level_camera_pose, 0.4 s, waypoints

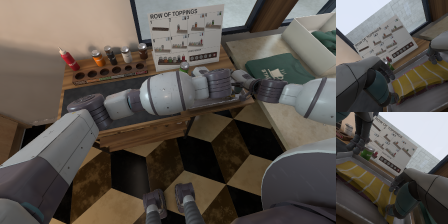R 345 621 463, -4 97 24, -22 -24 95, 42, tips 22 27 153, 33 89 154, 9 89 154. L 152 563 419, -2 99 10, 22 11 -97, 42, tips 21 -27 153, 33 -89 154, 9 -89 154. Base. Camera 1421, 0 90 44, 100 0 0
R586655366496597524478476595042t500500500i500500500m500500500 L538641355498599510522511403042t500500500i500500500m500500500 B500500500

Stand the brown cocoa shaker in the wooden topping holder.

R586646366497598518478482596042 Lm500501500
